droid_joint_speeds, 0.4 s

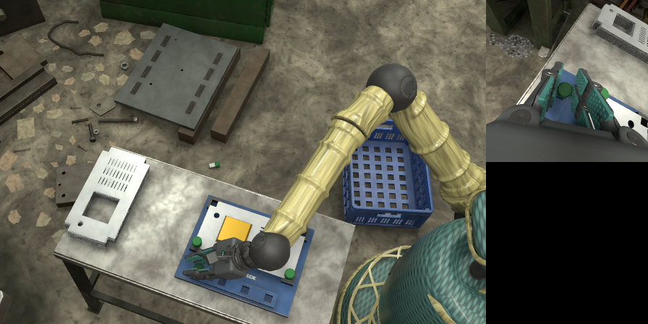R joints 134 -2 82 97 87 60 77, 604 392 692, 62 38 -69, 52 -85 0, 24. Torso joints 21. Base. Camera 311 658 1927, 26 -40 -88, -81 -58 2

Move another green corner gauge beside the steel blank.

[-0.03, 0.28, -0.01, 0.11, 0.03, -0.01, -0.19, 1.00, 0.000, 0.000, 0.000, 0.000]
